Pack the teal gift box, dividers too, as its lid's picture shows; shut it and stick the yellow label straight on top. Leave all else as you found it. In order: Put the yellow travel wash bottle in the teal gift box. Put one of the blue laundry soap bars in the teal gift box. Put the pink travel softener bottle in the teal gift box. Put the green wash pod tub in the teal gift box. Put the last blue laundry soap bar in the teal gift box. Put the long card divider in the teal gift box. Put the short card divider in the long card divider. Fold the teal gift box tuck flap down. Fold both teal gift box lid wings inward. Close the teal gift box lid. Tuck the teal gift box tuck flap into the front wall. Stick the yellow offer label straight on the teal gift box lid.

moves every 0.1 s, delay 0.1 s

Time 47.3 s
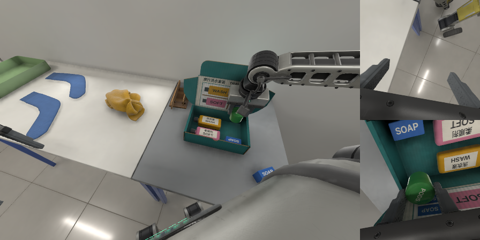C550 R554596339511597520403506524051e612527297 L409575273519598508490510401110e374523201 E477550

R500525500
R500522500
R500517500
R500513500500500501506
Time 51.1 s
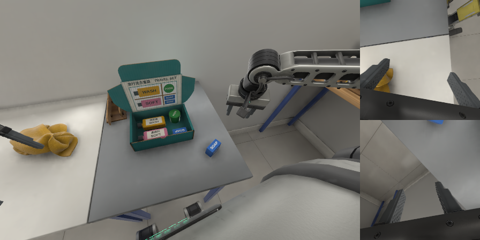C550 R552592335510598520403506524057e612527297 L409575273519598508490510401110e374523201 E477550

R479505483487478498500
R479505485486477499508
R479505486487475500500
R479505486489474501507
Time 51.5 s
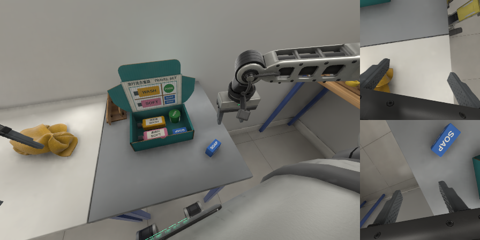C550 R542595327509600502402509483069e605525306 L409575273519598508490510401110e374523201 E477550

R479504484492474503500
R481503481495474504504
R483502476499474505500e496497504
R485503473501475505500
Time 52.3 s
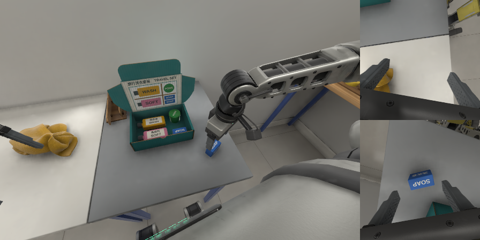C550 R530599310500600500431500428080e599525312 L409575273519598508490510401110e374523201 E477550

hold
hold
hold
R500509502
R499517503
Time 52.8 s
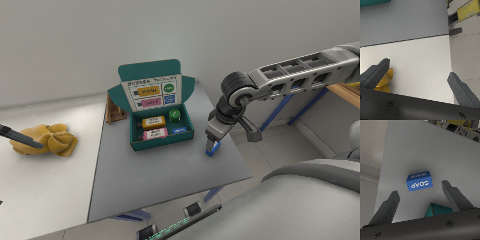C550 R530599310500600500431500428080e599525312 L409575273519598508490510401110e374523201 E477550

R499518502
R500516501
R500515500
R500513500
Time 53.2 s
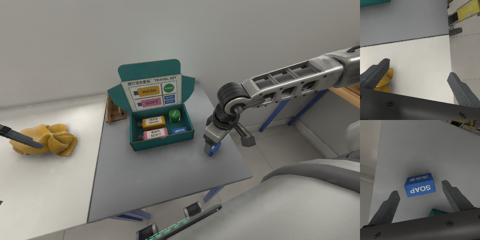C550 R529607311500600500431500428080e597527313 L409575273519598508490510401110e374523201 E477550

R500508500
hold
hold
R500499500500500500473
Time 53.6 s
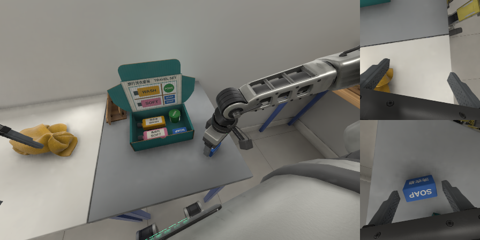C550 R529610311500600500431500428080e597529314 L409575273519598508490510401110e374523201 E477550

hold
hold
hold
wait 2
R499486503500501499500
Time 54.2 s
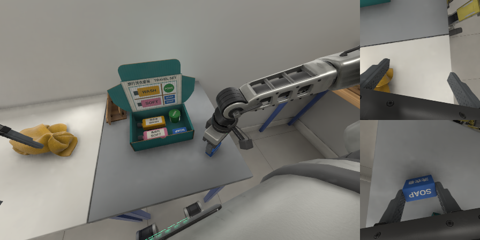C550 R529610311500600500431500428055e597529314 L409575273519598508490510401110e374523201 E477550

R497471507500503499500
R492463516501508498500
R487462524502512496500e483480512
R477466527502516496500e471478519
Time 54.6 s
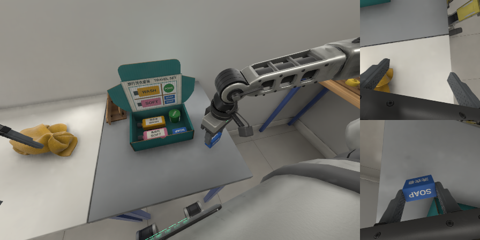C550 R527597316502600501425502434055e596525314 L409575273519598508490510401110e374523201 E477550

R467472525502520497500
R459479522501520498500
R454486519501518499500
R455494518501516501500
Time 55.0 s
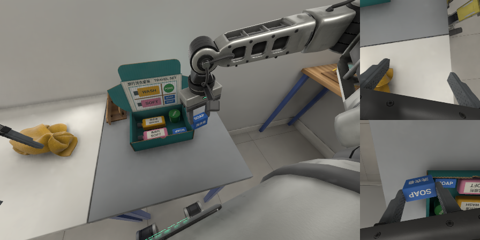C550 R512586326507600502410507458055e581517323 L409575273519598508490510401110e374523201 E477550

R460501517501513502500
R472510514501508502500
R483517510500504502500
R493513506500502501500
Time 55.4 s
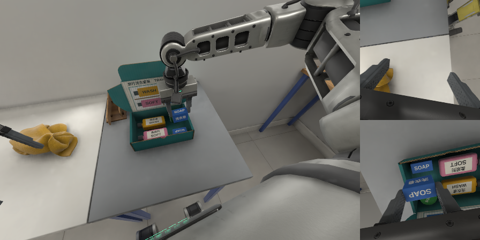C550 R496588332506600501404506473055e564517328 L409575273519598508490510401110e374523201 E477550

hold
R500500500
hold
R500501500
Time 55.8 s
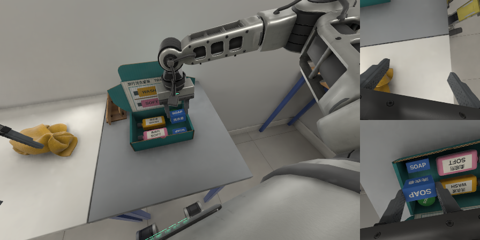C550 R495590333505600501403505474055e562519329 L409575273519598508490510401110e374523201 E477550

R500508498502500501500
R500517497503500501500
R501524498e497507501
R500527499
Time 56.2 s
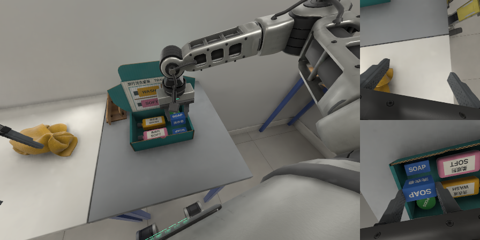C550 R495595332504600504403505475055e562520329 L409575273519598508490510401110e374523201 E477550

R500525500
R500521500
R500517500
R500513500500500500505
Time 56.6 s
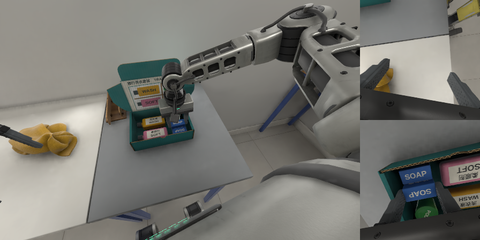C550 R495605332504600504403505475055e560524330 L409575273519598508490510401110e374523201 E477550

R500507500
R499502500
hold
hold
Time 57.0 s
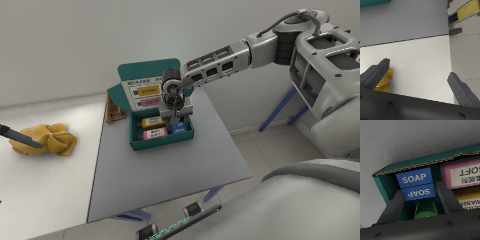C550 R495608332504600504403505475060e560526330 L409575273519598508490510401110e374523201 E477550

hold
R500486499 L501502514499491500500
R502473498500502501500 L502504529499481500500
R511467498498510502500 L503504541498475498500e499490535
R522467496497517504500 L503502547498471497490
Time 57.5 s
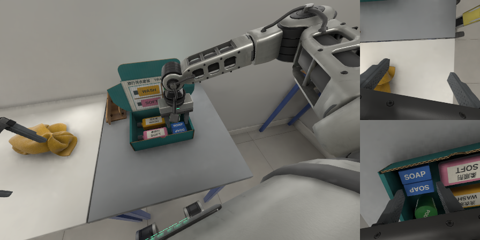C550 R495602332504600504403505476060e561523330 L409576280518598510504509400110e374522207 E477550

R530471495496523506500 L502499550498469496500
R534475494494527506500 L500498551499469496477
R537477494494528506500 L499497551499469496500
R537477494494528506500 L499497550499469496483
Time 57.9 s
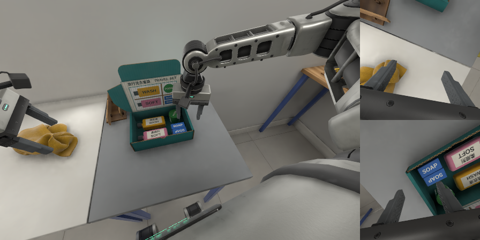C550 R507590330496600497400496508060e580520324 L409576301518597515547504412082e375519225 E477550

R537477494495527506500 L499497548499469497500e514493538
R535477495495524505500 L499498547499469498484e516492536
R530480495495519504500 L500500545500468498500
R523485496496515503500 L502503544501468499483
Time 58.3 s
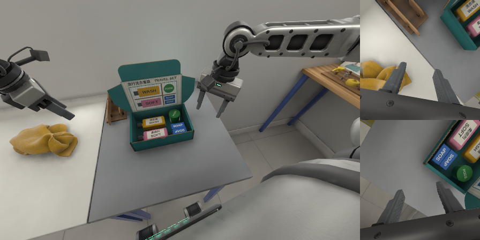C550 R523580328485599493412490547060e600521310 L409576322515597520582499443049e381517242 E477550

R513492498497508502500 L503506542502469500500
L504510540503469501497
R500500500500500499500 L506517539504469501500
L508523538504470501500
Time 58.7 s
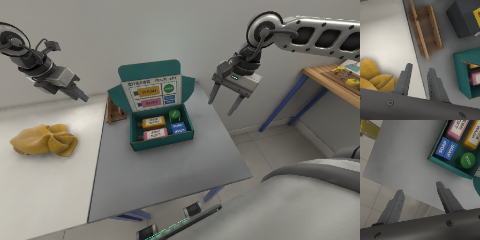C550 R530576327480598491420489559060e607523303 L410578340504596527599499486029e389517256 E477550

R500500500500500500500 L507531534504474501500
L505536529504479501500
L501535521504486501500
L499528514503493501500
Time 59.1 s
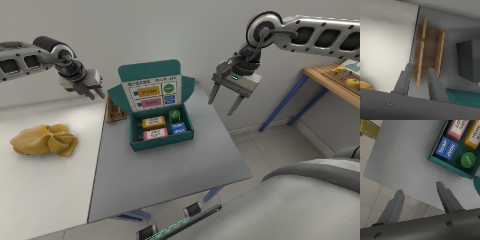C550 R530576326481598491420490560060e607523303 L413591355492595531597500525029e401524269 E477550

L499516506
L500506502
L499500500500500500500
hold
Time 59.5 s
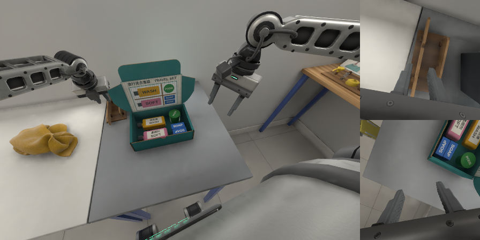C550 R530576327481598491420490560060e607523303 L412599359489594533595500531029e405529273 E477550

L500501500
L499511502
L498521504
L498523505
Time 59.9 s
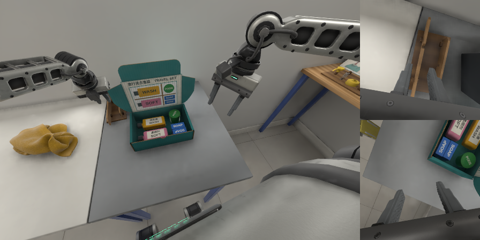C550 R530576327481598491420490560060e607523304 L412600359489594533595500532029e406530273 E477550

L498518506
L499510504
L500504501
hold
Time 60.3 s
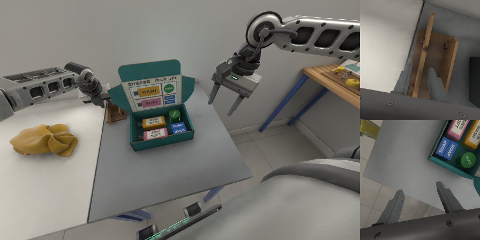C550 R530576327481598491420490560060e607523303 L411608361489594532595500531029e409536275 E477550

L500500500500500500471
hold
hold
hold
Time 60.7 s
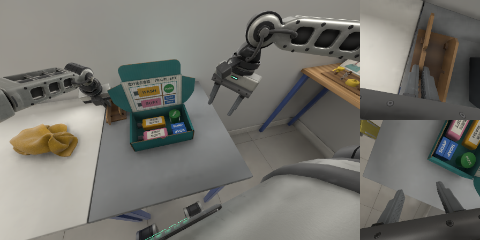C550 R530576327481598491420490560060e607523304 L411608361489594532595500531004e410536275 E477550

hold
hold
hold
hold
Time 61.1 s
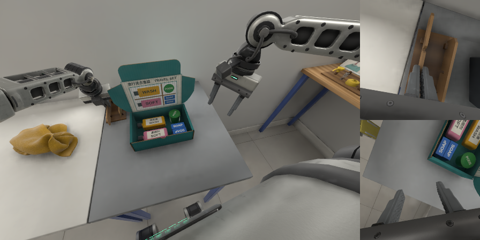C550 R530576327481598491420490560060e607523304 L411608361489594532595500531004e410536275 E477550

hold
L500485500
L501469500500501500500
R500500500 L502458499500504500500
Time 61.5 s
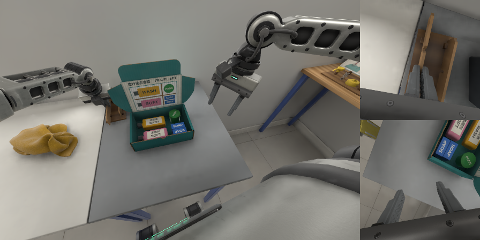C550 R530576326481598491420490560060e607523303 L411606361489594532595500531004e409534275 E477550

L503454499499507500500
L506449499499512500500
L509447497500516500500e493472494
L512447494500520499500e492474491
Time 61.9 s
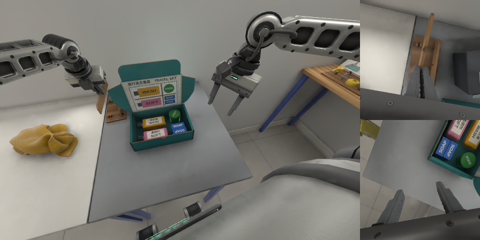C550 R530576327481598491420490560060e607523303 L414583361494594533598500518004e404520271 E477550

L515448492500523499500e493477491
L519449490501525500500
L522450487501526500500
L525453484501527500500
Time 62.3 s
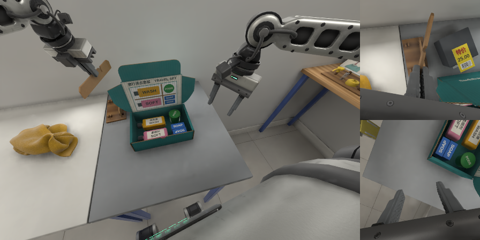C550 R530576327481598491420490560060e607523304 L420563358504594534599500487004e402513268 E477550

L528456482501527501500
L533460480501527501500
L537465478501527501500
L542474476500527501500
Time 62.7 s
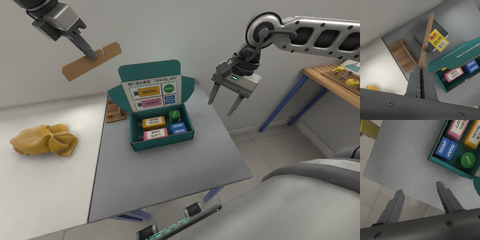C550 R530576327481598491420490560060e607523304 L434542349518593531583502445004e402504265 E477550

L546485475500527501500
L547502477499525501500
L546517480499522500500
L541531484498519500500
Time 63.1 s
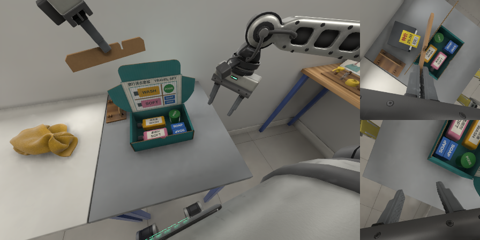C550 R530576327481598491420490560060e607523304 L451537340526594523559504419004e404503266 E477550

L535540488498515500500e508514511
L529546493499511499500
L524549495499509499500
L519552497499508499500
